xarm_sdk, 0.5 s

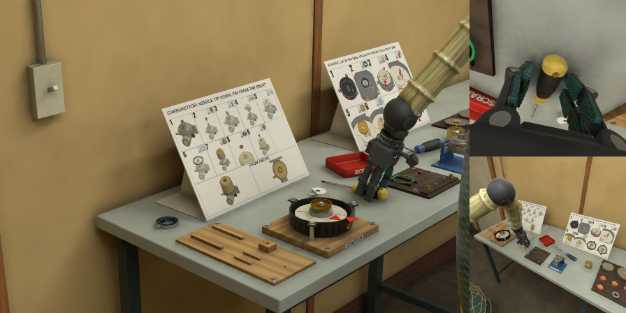R 633 -424 24, 31 -1 -95, 1 100 0, 56. Camera -315 1297 809, 60 -73 -34, -77 -63 -1
arm.set_servo_cartesian([632.5, -423.7, 24.1, -179.8, 18.1, 179.8])
arm.set_gripper_position(429)

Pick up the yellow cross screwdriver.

arm.set_servo_cartesian([632.4, -424.0, 24.3, -179.8, 18.2, 179.8])
arm.set_gripper_position(140)
